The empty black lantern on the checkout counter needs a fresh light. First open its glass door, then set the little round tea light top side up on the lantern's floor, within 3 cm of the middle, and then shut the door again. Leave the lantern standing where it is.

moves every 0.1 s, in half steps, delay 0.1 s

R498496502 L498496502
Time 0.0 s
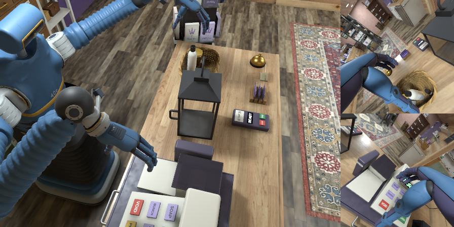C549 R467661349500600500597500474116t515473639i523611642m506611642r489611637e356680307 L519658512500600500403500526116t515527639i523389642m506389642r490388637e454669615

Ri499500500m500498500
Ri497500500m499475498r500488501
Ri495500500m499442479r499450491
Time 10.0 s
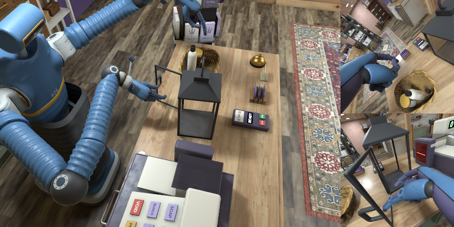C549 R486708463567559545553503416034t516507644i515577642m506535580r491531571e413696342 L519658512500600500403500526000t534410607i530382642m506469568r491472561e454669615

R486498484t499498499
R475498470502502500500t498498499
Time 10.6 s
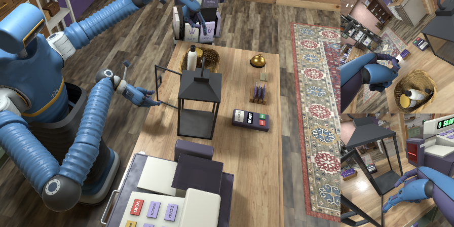C549 R480711453572558537542504410036t515505644i515577642m506534580r491531571e408692338 L519658512500600500403500526000t534410607i530382642m506469568r491472561e454669615

R477514460500536500500e504452514
R479514460498538500500e508454516
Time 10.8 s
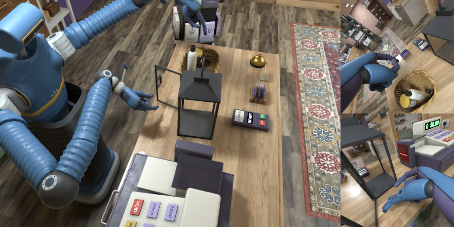C549 R477713447578558524527504404036t516505643i515577642m506534580r491531571e408687339 L519658513500600500403500526000t534410607i530382642m506469568r491472561e454669615

R479516458498538502500e508450520
R479514460500538502500e504430526
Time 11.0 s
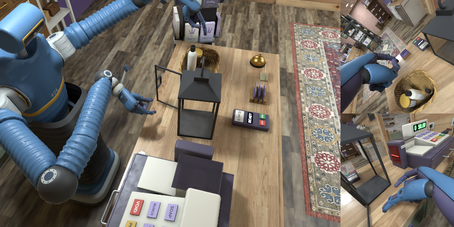C549 R476714444580558516517504402036t516505643i515577642m506534580r491531571e408681340 L519658512500600500403500526000t534410607i530382642m506469568r491472561e454669615

R477516460500538502500e497400530
R479512460500538500500e491380538
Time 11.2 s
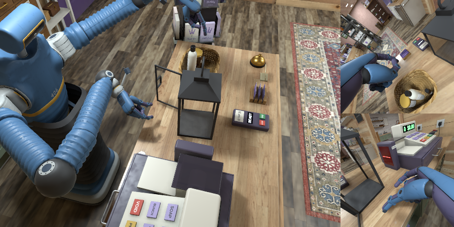C549 R473717438581558502500504400036t516505643i515577642m506534580r491531571e408671343 L520658512500600500403500526000t534410607i530382642m506469568r491472561e454670615

R479512458500538502500e491392542
R479514458500538502500e495414544
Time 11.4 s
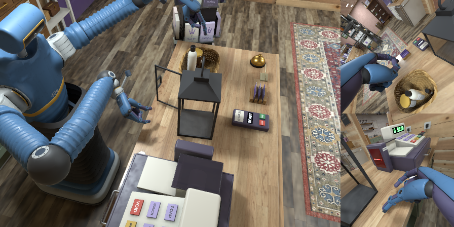C549 R472718434581558494490504401036t516505643i515577642m506534580r491531571e406659348 L519658513500600500403500526000t534410607i530382642m506469568r491472561e454669615

R481514458500538502500e497426544
R481518458500538502500e499438544
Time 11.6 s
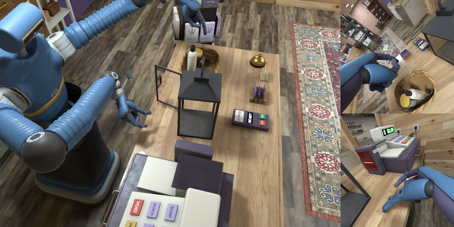C549 R470720429580558483476504403036t516505643i515577642m506534580r491531571e406650352 L519658513500600500403500526000t534410607i530382642m506469568r491472561e454670615

R481514458500538502500e501448540
R481514458500538502500e503462536
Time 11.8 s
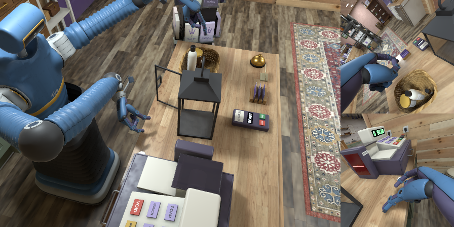C549 R468723424576558472463504407036t516505643i515577642m506534580r492531571e405644356 L520658512500600500403500526000t534410607i530382642m506469568r491472561e454670615

R481512460500536502500e503468532
R481516458500536502500e504480524
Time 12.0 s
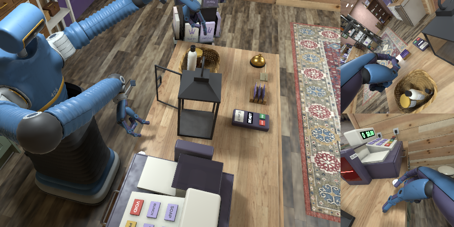C549 R466724419572558462451504413036t516505643i515577642m506534580r491531571e405640359 L519658512500600500403500526000t534410607i530382642m506469568r491472561e454670615

R483512458500538502500e506484522
R483514458500538500500e508490522
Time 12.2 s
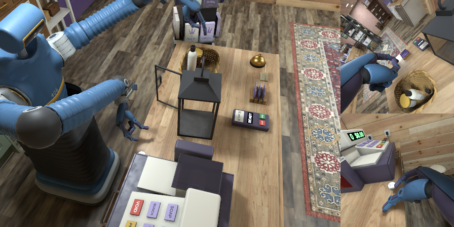C549 R464726413564559450436504423036t516505643i515577642m506534580r491531571e405638361 L519658512500600500403500526000t534410607i530382642m506469568r491472561e454669615

R485514460500534500500e504484524
R485514462500532502500e502480526
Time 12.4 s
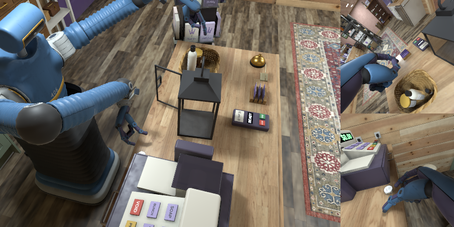C549 R462728410559558444429504429036t516505643i515577642m506534580r491531571e405636363 L519658512500600500403500526000t534410607i530382642m506469568r491472561e454669615

R487510470500526502500e502482524
R490506478500518500500e504490518
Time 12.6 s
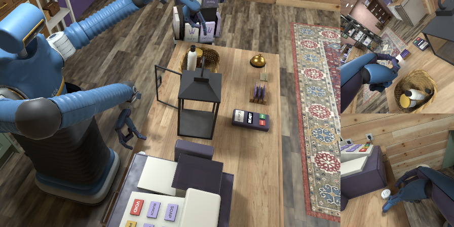C549 R461729406553559439423504437036t516505643i515577642m506534580r491531571e404633366 L519658513500600500403500526000t534410607i530382642m506469568r491472561e454669615

R494502488500510500500e506498510
hold
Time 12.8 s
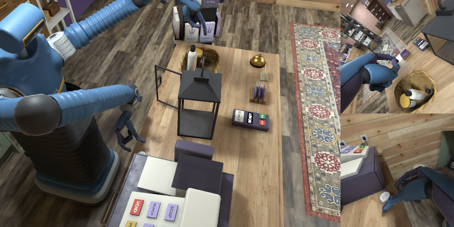C549 R460730404550559436420504440036t516505643i515577642m506534580r492531571e404632367 L519658513500600500403500526000t534410607i530382642m506469568r491472561e454669615

hold
hold
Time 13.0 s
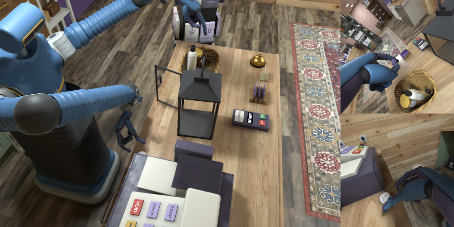C549 R460730404550559436420504440036t516505643i515577642m506534580r491531571e404632367 L519658512500600500403500526000t534410607i530382642m506469568r491472561e454669615

R504504490e502490516
R512512482e502480528
